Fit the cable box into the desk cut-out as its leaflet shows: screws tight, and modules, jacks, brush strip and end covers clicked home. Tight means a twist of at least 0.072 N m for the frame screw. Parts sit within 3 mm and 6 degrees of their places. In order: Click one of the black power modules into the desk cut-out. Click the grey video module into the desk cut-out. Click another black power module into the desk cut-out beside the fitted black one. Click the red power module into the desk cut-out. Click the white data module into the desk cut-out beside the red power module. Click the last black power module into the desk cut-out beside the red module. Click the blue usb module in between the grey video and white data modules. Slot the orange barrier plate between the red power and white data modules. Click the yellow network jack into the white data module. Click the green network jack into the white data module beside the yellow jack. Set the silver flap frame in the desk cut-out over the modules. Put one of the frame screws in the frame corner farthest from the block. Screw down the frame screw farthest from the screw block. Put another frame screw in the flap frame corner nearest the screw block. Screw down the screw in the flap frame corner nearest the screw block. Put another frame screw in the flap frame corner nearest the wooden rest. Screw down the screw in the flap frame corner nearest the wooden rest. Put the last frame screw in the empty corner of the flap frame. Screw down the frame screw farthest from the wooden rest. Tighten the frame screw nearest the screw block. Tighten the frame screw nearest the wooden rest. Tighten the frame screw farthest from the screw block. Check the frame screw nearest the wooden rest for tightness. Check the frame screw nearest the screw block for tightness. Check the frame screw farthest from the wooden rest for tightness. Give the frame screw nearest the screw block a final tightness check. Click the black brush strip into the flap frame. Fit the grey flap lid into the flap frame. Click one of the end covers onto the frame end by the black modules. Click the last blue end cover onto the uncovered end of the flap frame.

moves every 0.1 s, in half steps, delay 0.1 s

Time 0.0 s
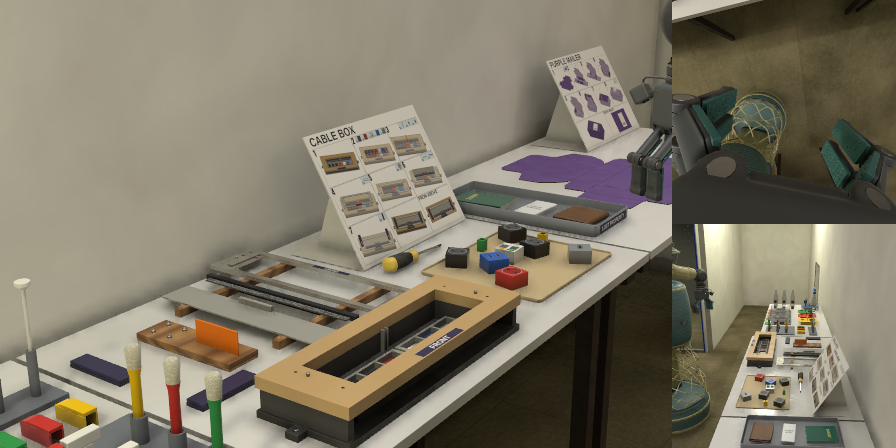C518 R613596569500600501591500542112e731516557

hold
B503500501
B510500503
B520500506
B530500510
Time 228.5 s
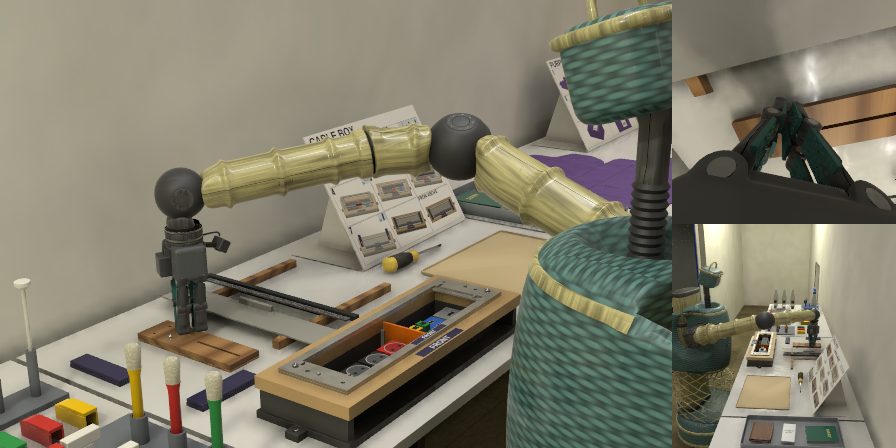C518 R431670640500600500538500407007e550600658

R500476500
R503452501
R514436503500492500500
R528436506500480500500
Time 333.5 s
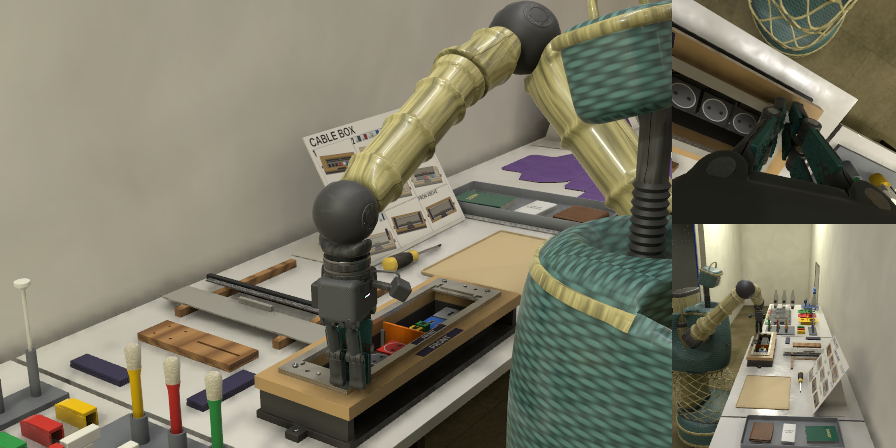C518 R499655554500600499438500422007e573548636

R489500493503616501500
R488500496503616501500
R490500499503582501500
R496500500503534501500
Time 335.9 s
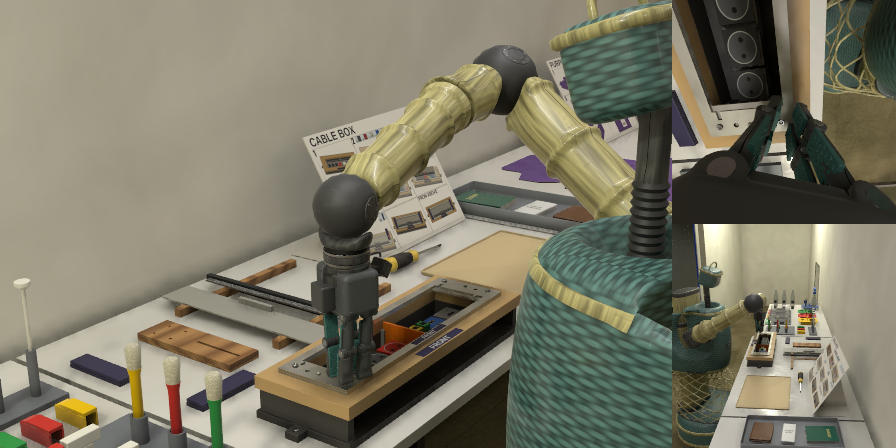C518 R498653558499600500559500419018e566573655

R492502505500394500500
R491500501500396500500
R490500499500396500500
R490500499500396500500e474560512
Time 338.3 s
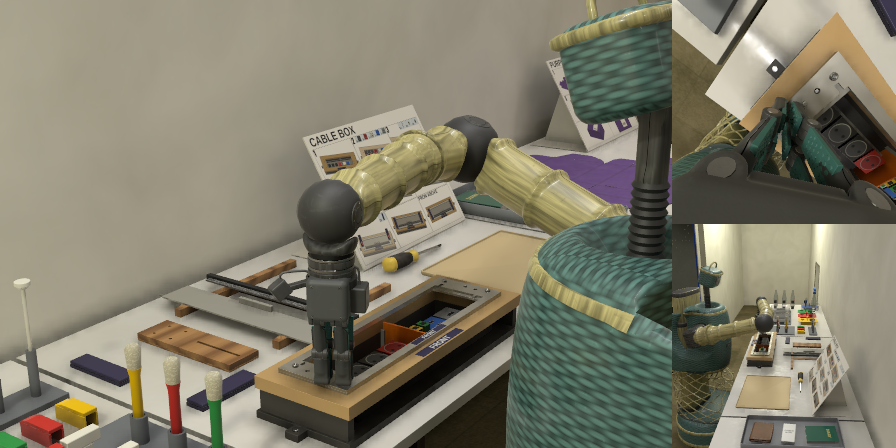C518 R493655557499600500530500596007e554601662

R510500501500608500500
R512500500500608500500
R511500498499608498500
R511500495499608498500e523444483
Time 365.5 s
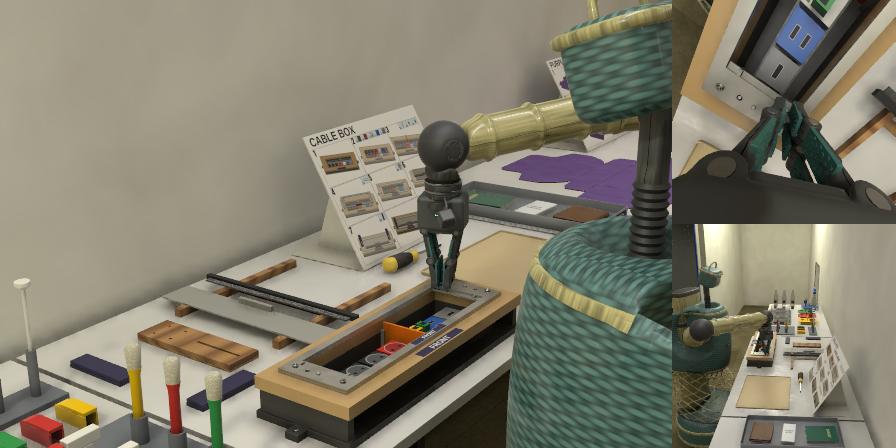C518 R541655649500600500408500539008e657588681

R495502503500544500500e500490496
R497502502500526500500
hold
hold
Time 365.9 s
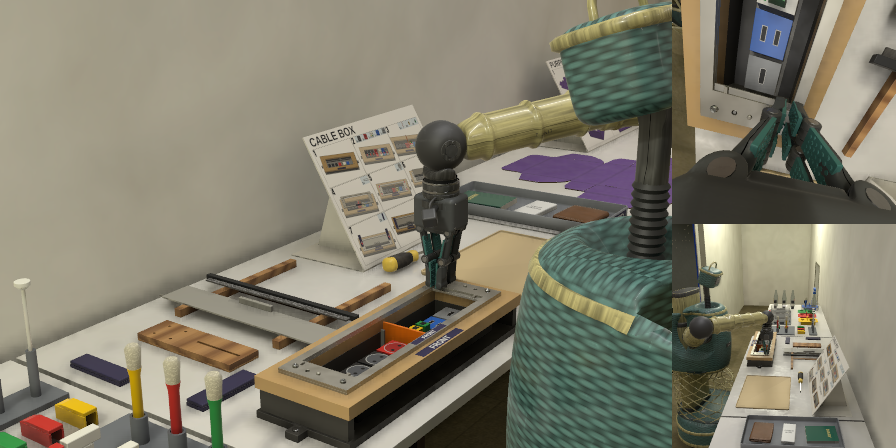C518 R541655650500600500422500563007e657586680

R498500501500522500500
R497500502500540500500
R497502502502536499500
R498502501502524499500
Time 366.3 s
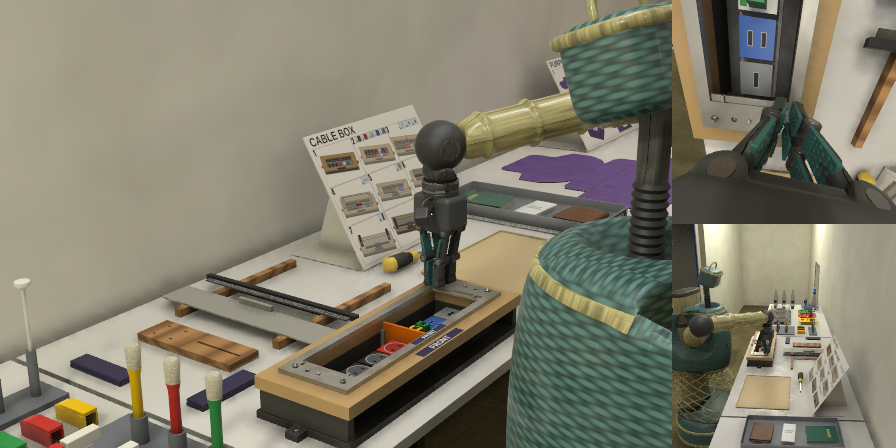C518 R540655650500600500437500578007e656583678

R500500500500512500500
R500500500
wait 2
R500500500500498500510
R502500499500490500500
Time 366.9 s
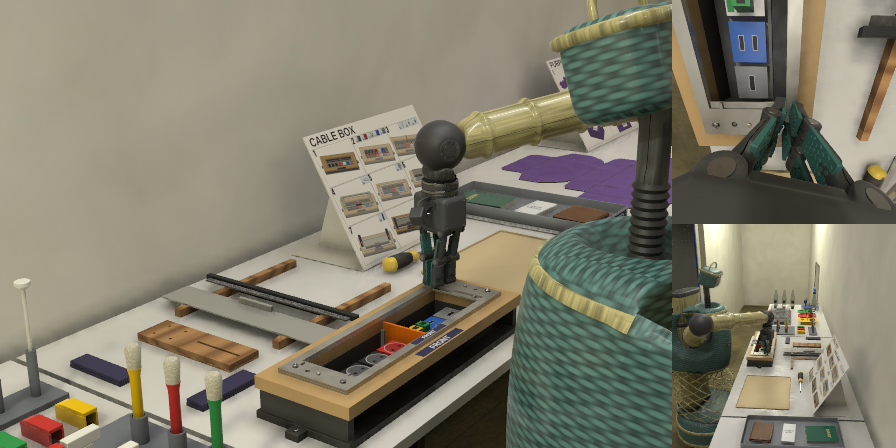C518 R540655650500600500441500581007e656583678

R502498496500454500500e501518509
R504496495500414500500
R507494496500398500500
R508494495500396500500e509532514
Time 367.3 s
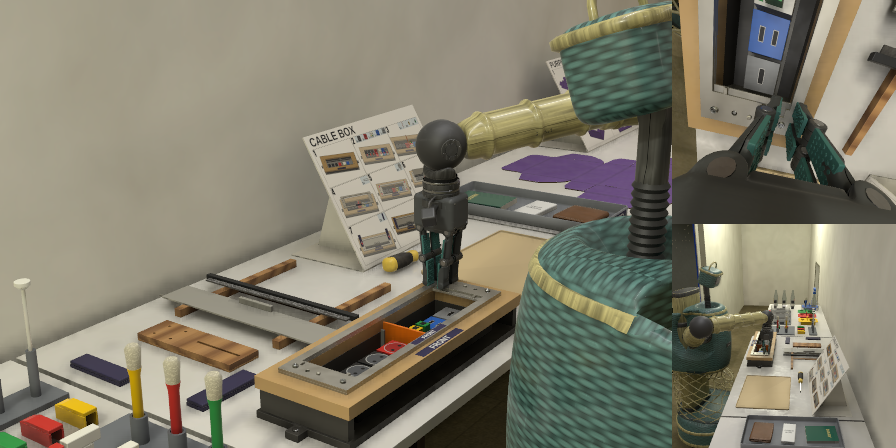C518 R541654650500600500412500547018e657587680

R510498496498396501500e507538515
R510504501498398501500e507534512
R508504502500400500500e506530510
R508504502500400500500
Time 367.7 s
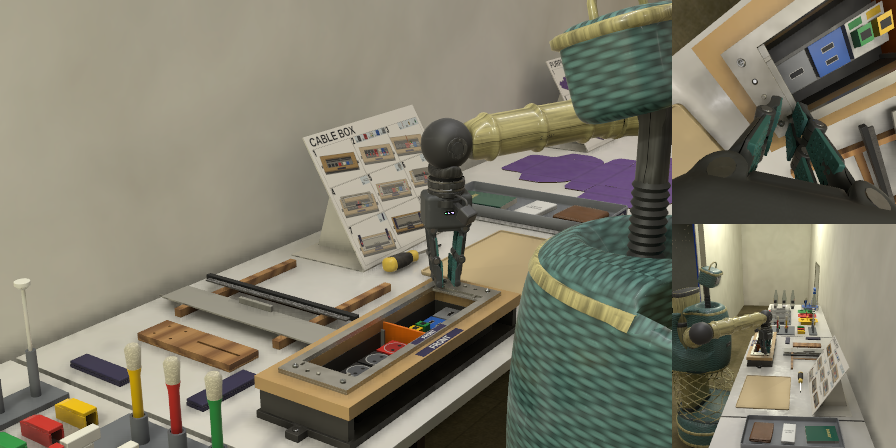C518 R543654650500600500404500471018e659594683

R507504503500398500500
R506504506500400500500e504528510
R503502508499400498500e500530512
R503504508497400499483e501528509
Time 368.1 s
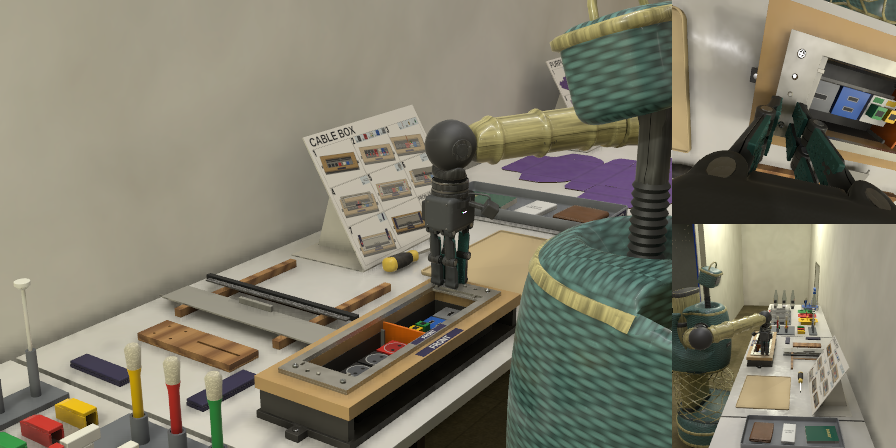C518 R545655651500600500452500412018e660601685

R502504503498428501500e503520505
hold
R500502496500522500500
R497502492501568497500
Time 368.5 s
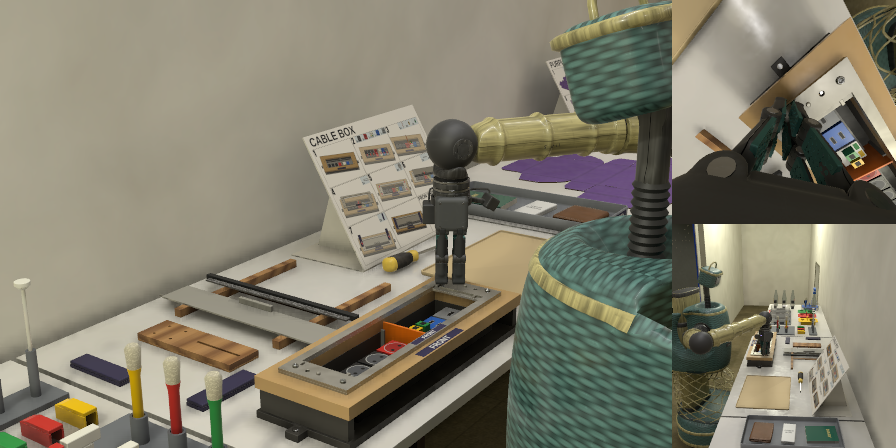C518 R545655652499600500489500401008e661602685

R496502490499588498500e494480494
R496502490500582500500e495486496
R497502492500564500500
R496502493499546498500
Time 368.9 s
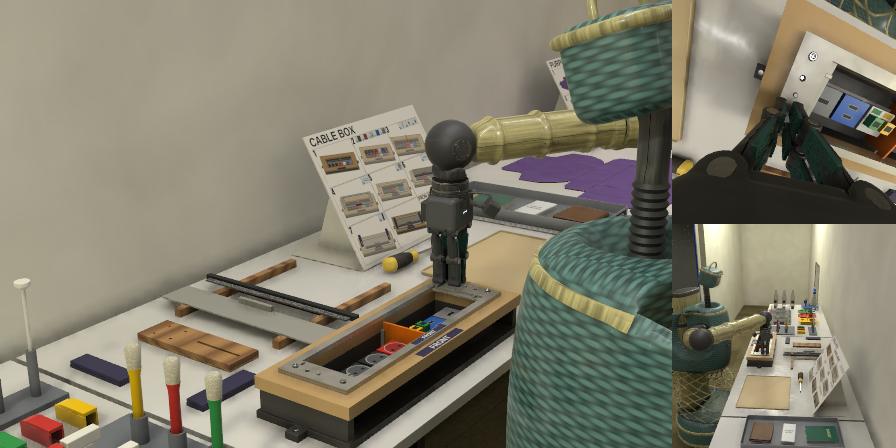C518 R544655651500600501437500423008e660598684

R497502495499530498500
R498502497500516500500
hold
hold
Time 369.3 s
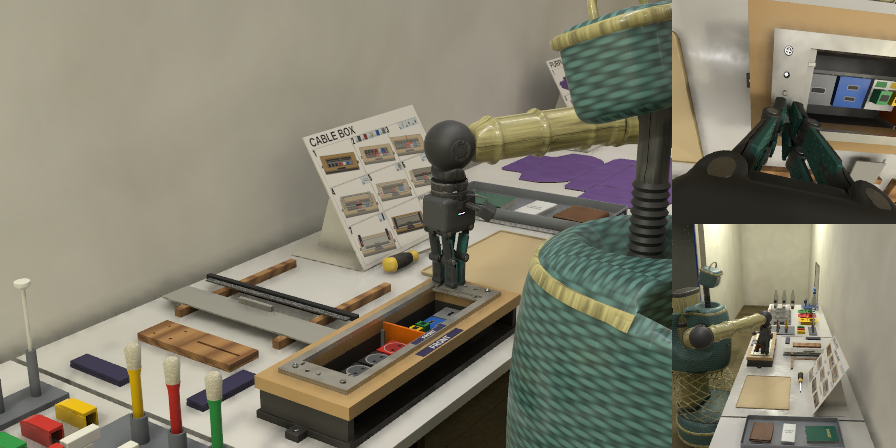C518 R544655650500600501424500435007e660597684

R500500500500500500500
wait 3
R499500498500500500511
hold
R498500497499502498500
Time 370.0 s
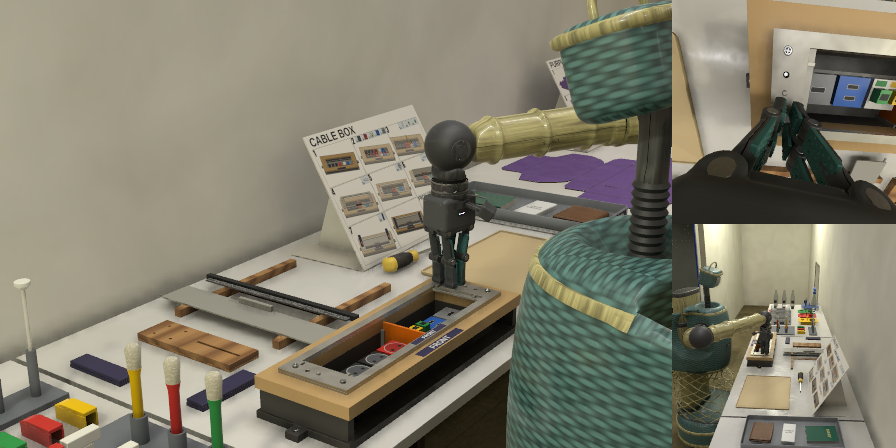C518 R544655650500600501424500435013e660597684

hold
hold
hold
R500480500500494500500
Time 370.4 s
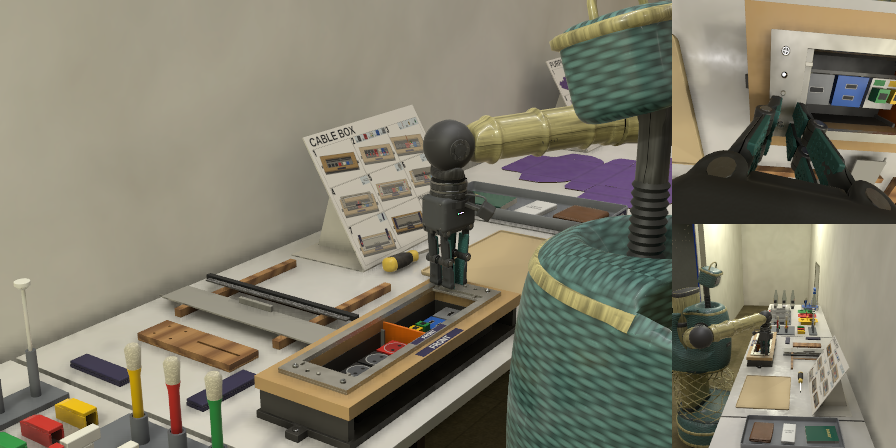C518 R544655650500600500423500436018e659597684

R499458498500486500500
R502454496498468501500
R506466494500444500500
R508482495500422500500e502518506
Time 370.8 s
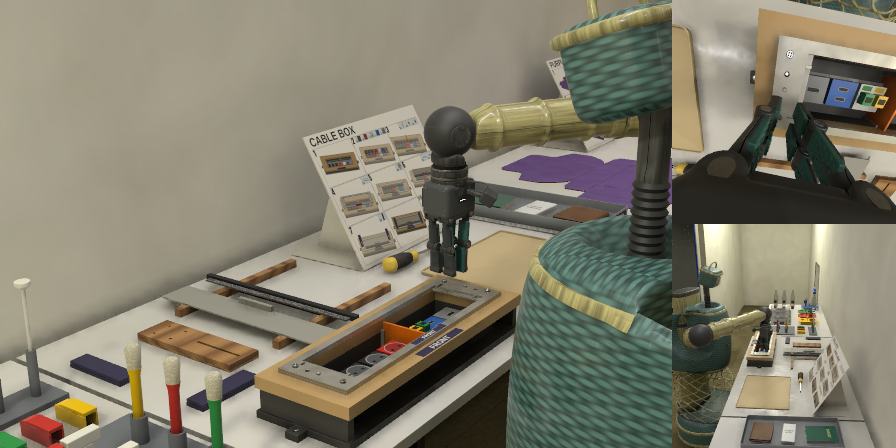C518 R545647649500600500437500423019e660595683

R510494489500406500500e502528511
R510500489497398499500e504528510
R510500489497396499500e503524508
R512500490500396500500e503526508
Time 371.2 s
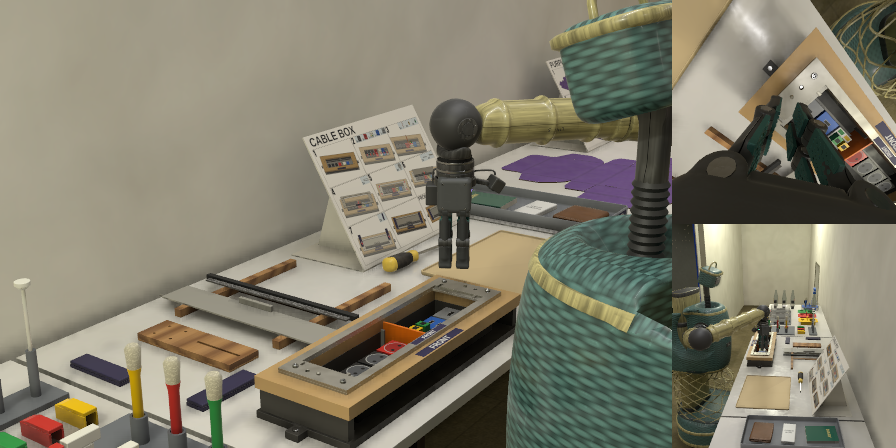C518 R547646647500600500503500400019e661601685

R512500490500396500500e503526508
R511500491500396500500e500526507
R508500490498396501500e502524506
R510500489498396501500e502524506
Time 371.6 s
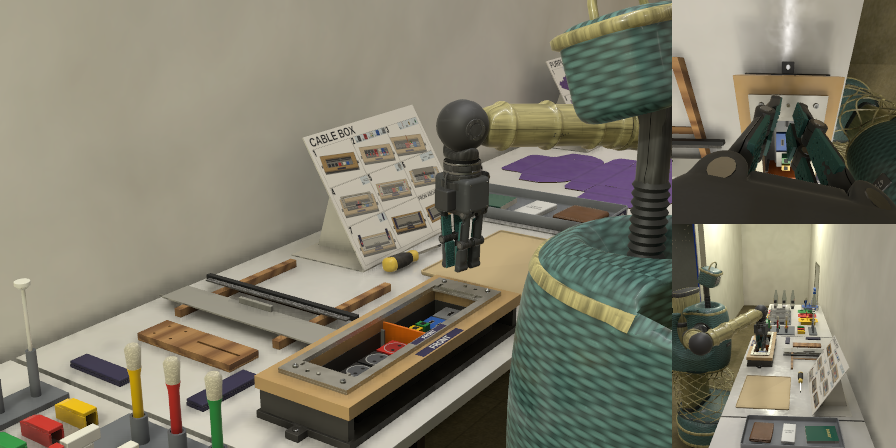C518 R549645645500600500574500433019e662606686

R511500488499396498500e500524507
R511500491500396500500e499524506
R510500489500396500500e499522506
R511500488500396500500e499522506
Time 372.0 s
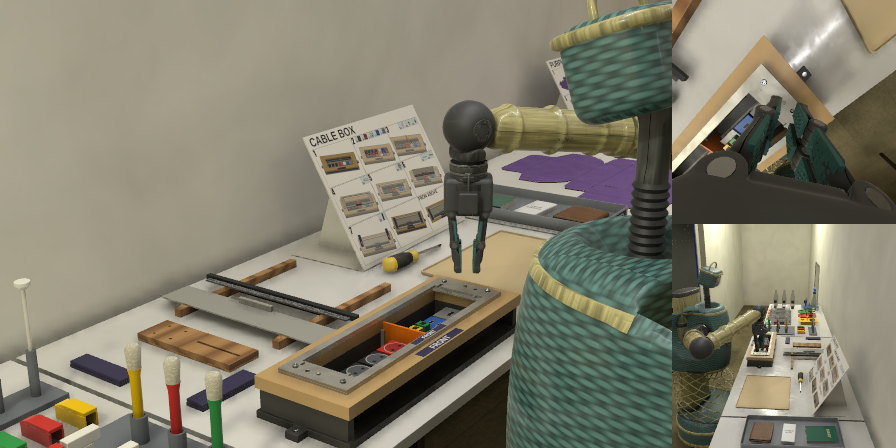C518 R552645643499600500600501507019e662611688

R510500489499396498500e500524507
R511500491499396498500e499522506
R511500491500396500500e499524506
R510500489498400501500e506512501
